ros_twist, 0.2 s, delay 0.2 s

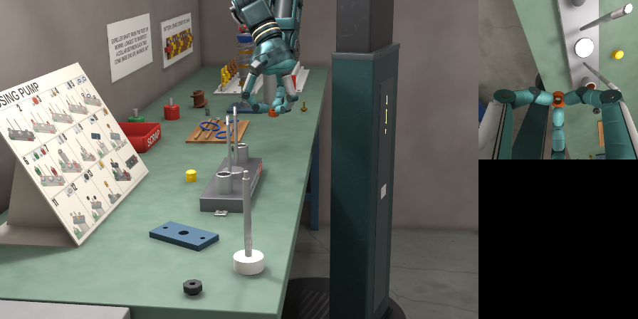R -34 384 160, 3 -7 -100, 91 -42 5, 18, tips 0 -18 136, 15 9 136, -14 8 136. Base. Camera -621 1630 477, 46 -84 -29, -88 -47 -3

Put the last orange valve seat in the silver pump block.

twist: {linear: {x: 0.017, y: 0.198, z: 0.011}, angular: {x: 0.04, y: -0.02, z: -0.46}}
gripper: {position: 0.003}
thumb: {thumb_x: 0.000, thumb_y: 0.005, thumb_z: 0.001}
index: {index_x: -0.003, index_y: -0.005, index_z: 0.002}
middle: {middle_x: 0.005, middle_y: -0.005, middle_z: -0.007}
cmd_vel: {linear: {x: 0.000, y: 0.000}, angular: {z: 0.00}}
